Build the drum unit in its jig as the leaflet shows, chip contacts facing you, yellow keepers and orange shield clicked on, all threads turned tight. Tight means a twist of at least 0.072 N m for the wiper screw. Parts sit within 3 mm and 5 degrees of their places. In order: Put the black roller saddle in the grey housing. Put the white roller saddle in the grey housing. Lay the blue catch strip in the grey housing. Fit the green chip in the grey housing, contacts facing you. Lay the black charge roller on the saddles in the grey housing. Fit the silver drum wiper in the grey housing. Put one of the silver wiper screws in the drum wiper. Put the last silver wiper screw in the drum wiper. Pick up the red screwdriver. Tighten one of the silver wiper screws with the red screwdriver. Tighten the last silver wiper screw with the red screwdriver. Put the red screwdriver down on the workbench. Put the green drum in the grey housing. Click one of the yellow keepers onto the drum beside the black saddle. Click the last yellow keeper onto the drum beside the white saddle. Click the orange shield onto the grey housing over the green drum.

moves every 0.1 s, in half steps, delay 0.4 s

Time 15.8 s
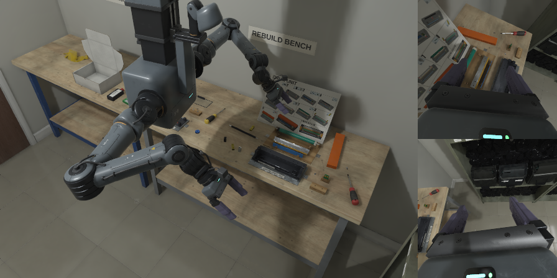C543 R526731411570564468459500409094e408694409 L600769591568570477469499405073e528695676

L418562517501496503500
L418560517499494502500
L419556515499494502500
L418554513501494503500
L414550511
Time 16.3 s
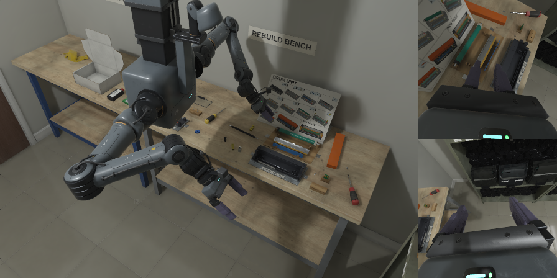C543 R526731411570564468459500409094e408694409 L582788596566573481473499404032e526695677

L412548511500496500500e484590491
L411548513502494501500e479592487
L414546511502494501500
L413546509501494503500
L417544508e442566491
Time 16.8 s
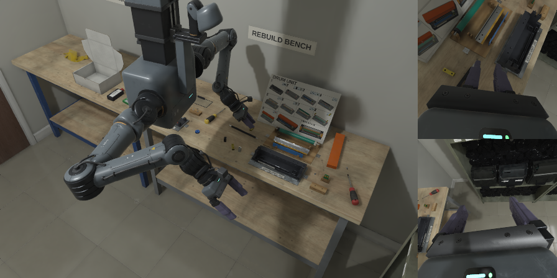C543 R526731411570564468458500409094e408694409 L558804600565575485478499403032e524711676

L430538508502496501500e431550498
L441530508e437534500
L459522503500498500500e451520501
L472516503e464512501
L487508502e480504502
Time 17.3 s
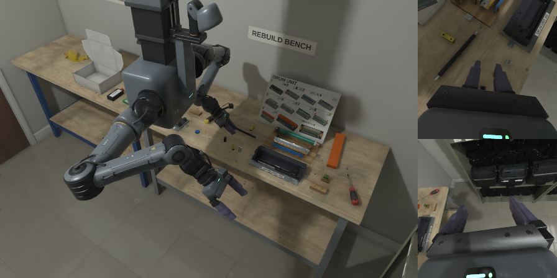C543 R526731411570564468459500409094e408694409 L531818604564576488482500402032e510736673

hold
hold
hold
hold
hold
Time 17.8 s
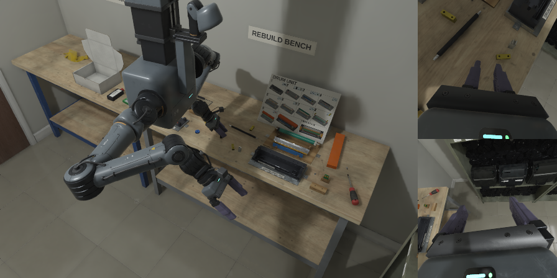C543 R526731411570564468458500409094e408694409 L522823605564576489484500401032e502739674

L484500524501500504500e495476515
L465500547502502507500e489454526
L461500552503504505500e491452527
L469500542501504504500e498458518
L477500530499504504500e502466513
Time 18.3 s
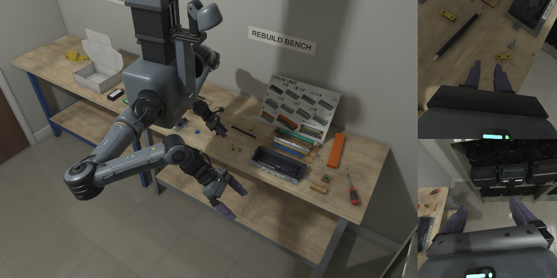C543 R526731411570564468458500409094e408695409 L522823605563577489484500401032e501737675

L485500520e499480508
L492500512e499492504
hold
hold
hold
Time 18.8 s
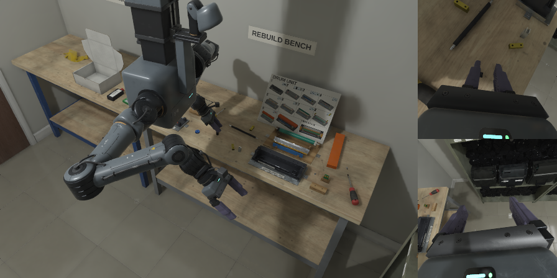C543 R526732411570564468459500409094e408694409 L514823617559580488480500402032e500727680

hold
L501520504502504501500
L504538508502506501500
L504538506500504500500
L501530503
L500518500
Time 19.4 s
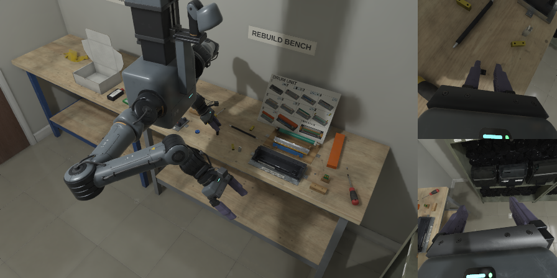C543 R526731411570564468458500409094e408695409 L513823618559580488480500402032e500726680

hold
hold
hold
hold
L500500500500502500468
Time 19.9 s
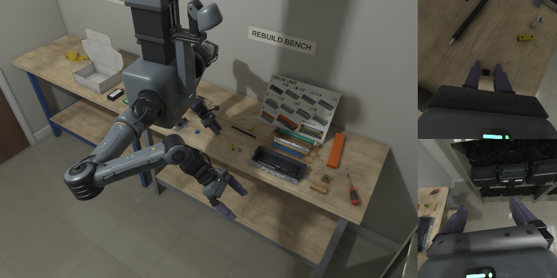C543 R526731411570564468458500409094e408695409 L514831619559580487477500403032e500729679

hold
hold
hold
hold
hold
L500496500
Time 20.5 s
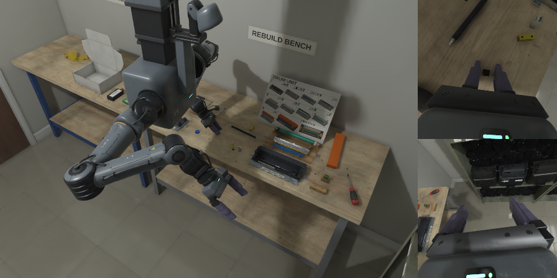C543 R526731412570564468458500409094e408695409 L514831619559580486477500403032e500729679

L500472500500498500500
L501444498
L515426488500502500500
L530424474500504500500
L553446454500508500500
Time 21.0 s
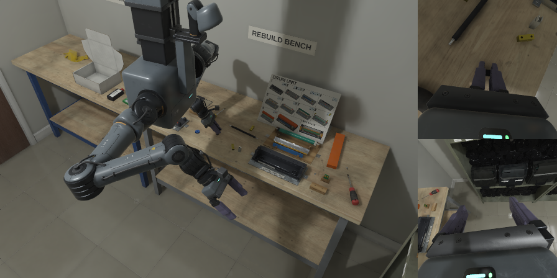C543 R526731411570564468458500409094e408695409 L514828619559580486477500403015e501727679

L569474439500512500500
L575486432498514499500
L575490432498514499500
L575490434500512500500
L575490432500512500500
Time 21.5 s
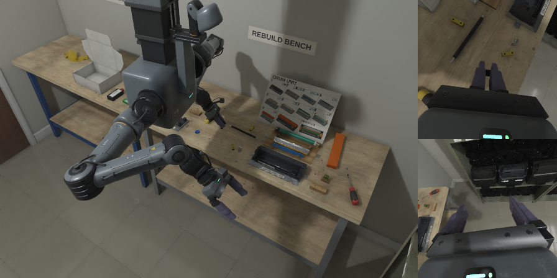C543 R526731411570564468458500409094e408695409 L525813610557580484472501404015e509720680

L575492432498514499500
L575492434498514499500
L573490434499514502500
L573490434499514502500
L573492434499512502500
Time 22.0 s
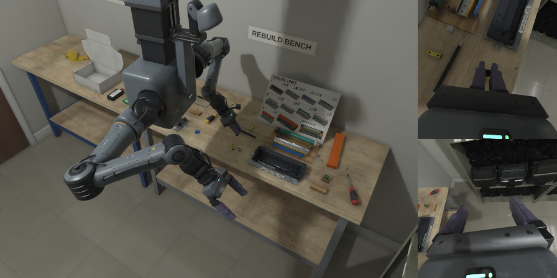C543 R526731411570564468458500409094e408695409 L545810590556580476460500408015e517722677

L570496437499512502500
L563514443502512501500
L552536452502510501500
L529550470499508502500
L509554491
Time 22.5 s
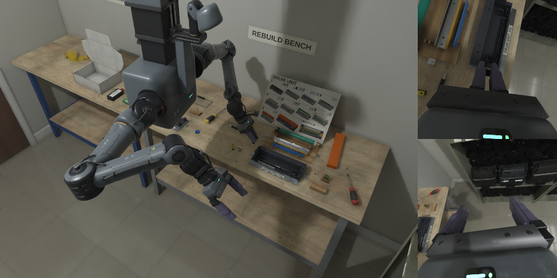C543 R526731412570564468458500409094e408695409 L564808573553580470450500413015e523726673

L500544500
L497530501
L497514501
L499504502
hold
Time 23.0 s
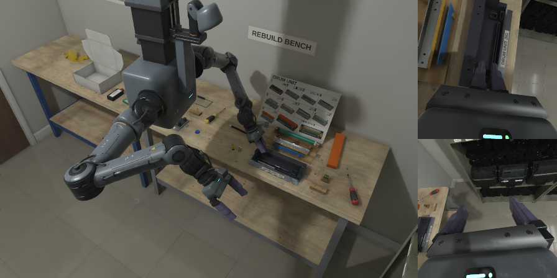C543 R526731412570564468458500409094e408695409 L574819565550580467445500417015e525740664

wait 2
L500502500
L500506500
L498510499
L498510499
L500510500
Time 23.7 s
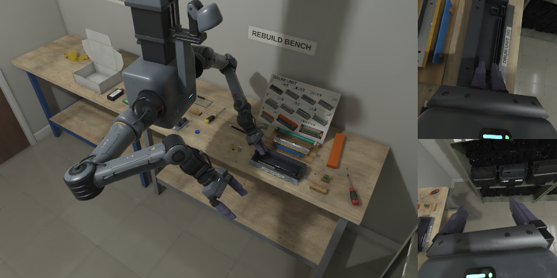C543 R526731411570564468458500409094e408695409 L574822565550580467445500417015e524742663

L500510500
L500510500
L500510500
L500510500
L500512500
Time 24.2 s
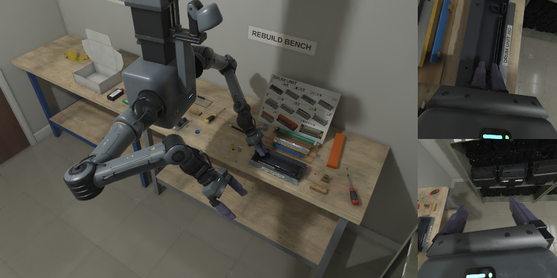C543 R526731411570564468458500409094e408695409 L574824565550580467445500417015e524743662

L500512500
L500510500
L500506500
hold
hold
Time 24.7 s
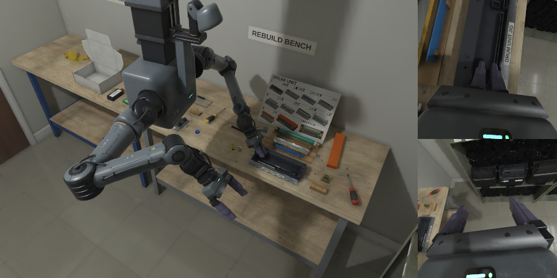C543 R526731411570564468458500409094e408695409 L573827565550580467445500417015e523745661

hold
L498500499500500500517
hold
hold
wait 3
L500482500
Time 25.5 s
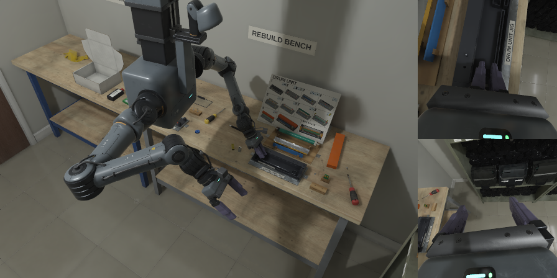C543 R526731411570564468458500409094e408695409 L573828564550580467445500417016e523745661

L500448500
L483438513501496498500
L451456532499492496500
L422478544496490494500
L415492547496490494500
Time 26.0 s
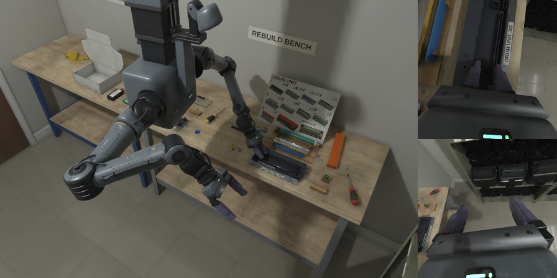C543 R526731411570564468459500409094e408695409 L573823564550580467445500417032e524742663

L418500549496490492500
L420504549496488492500
L430512544498488493500
L446520535500492494500
L468526521
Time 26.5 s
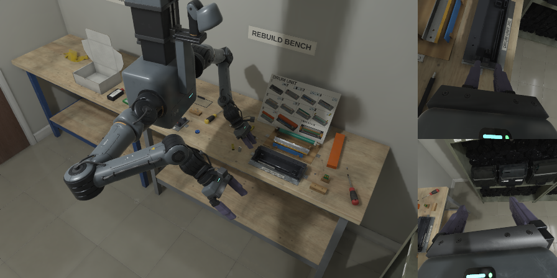C543 R526731412570564468459500409094e408694409 L557816574556577468451499413032e519735670

L486528510501498498500
L497522501500498500500
hold
hold
hold
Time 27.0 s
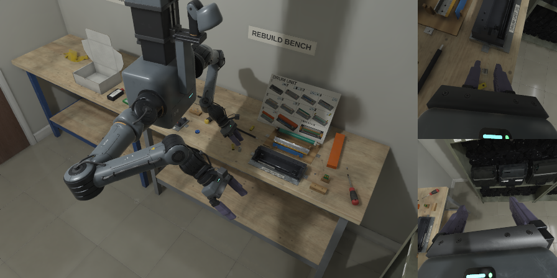C543 R526731411570564468458500409094e408694409 L542821584561574471457500410032e508738673

hold
hold
L509518499
L516536497500502500500
L512538496
L505530497
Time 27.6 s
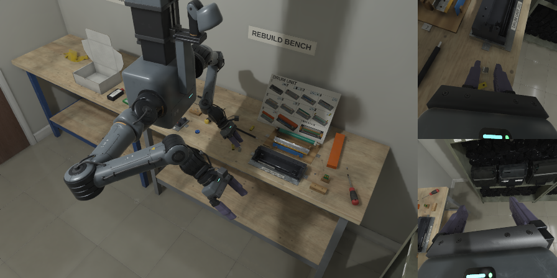C543 R526731411570564468458500409094e408695409 L542823584561574472458500409032e507739672

L500518500
hold
hold
hold
L500500500500500500468
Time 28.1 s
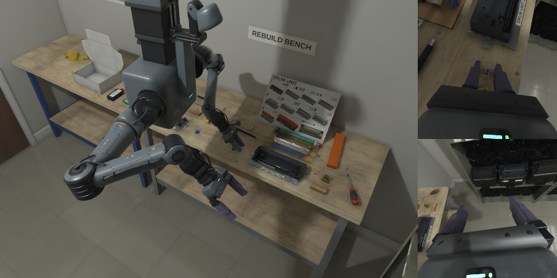C543 R526731411570564468458500409094e408695409 L545831583561574471457500410032e507743670

hold
hold
hold
hold
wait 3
L500482500
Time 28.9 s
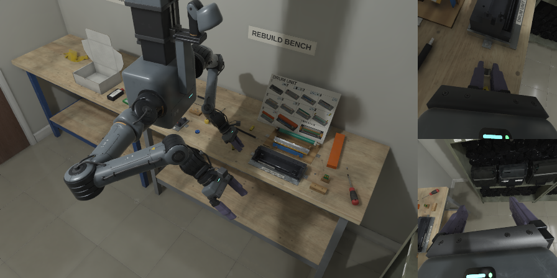C543 R526731411570564468458500409094e408695409 L545831583561574471457500410015e507743670

L500454500
L505428497
L513410492
L535422478500502500500
L561452461500504500500
L581478447500506500500
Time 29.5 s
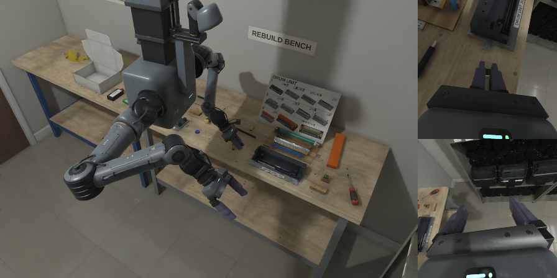C543 R526731411570564468459500409094e408694409 L545824583561574471457500410015e509738672

L589492443500506500500
L588498445
L587500447498504499500
L587500447499506502500
L586500444499508502500
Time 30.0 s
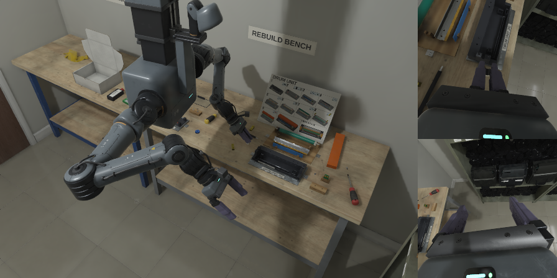C543 R526731411570564468458500409094e408695409 L560810573560574469454500411015e519736670

L586500444500506500500
L586502444500506500500
L586500444500506500500
L587500447500506500500
L582510449500506500500
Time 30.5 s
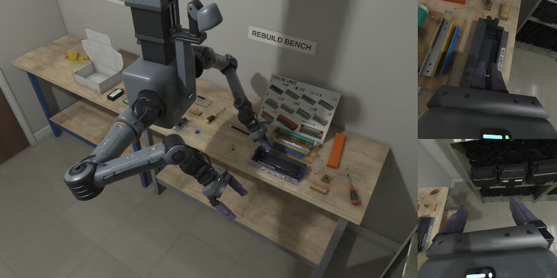C543 R526731412570564468458500409094e408695409 L582809559559574466450500413015e526743661

L573528453500504500500
L552544465500504500500
L525556483
L506554500
L497542503
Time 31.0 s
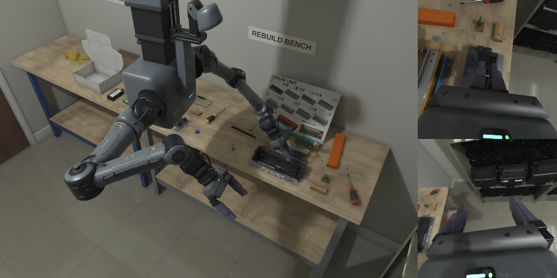C543 R526731411570564468458500409094e408695409 L608811542557574463446500416015e538755638

L497524501
L500510500
hold
hold
hold
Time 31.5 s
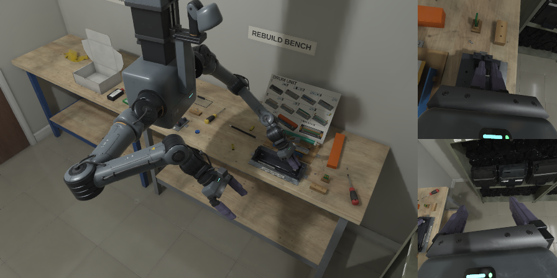C543 R526731412570564468458500409094e408695409 L613823538556574462444500417015e538757633

hold
L500502500
L500506500
L498510499
L498510499
L500510500
L500510500
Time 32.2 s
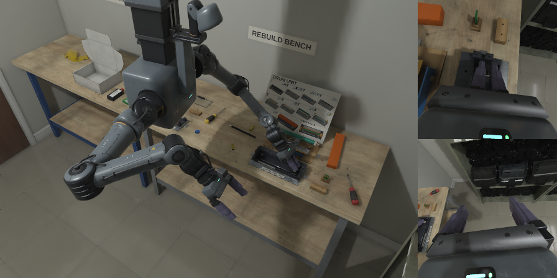C543 R526731411570564468458500409094e408695409 L613825538556574462445500417015e538758633

L500510500
L500510500
L500506500
L499502502
hold
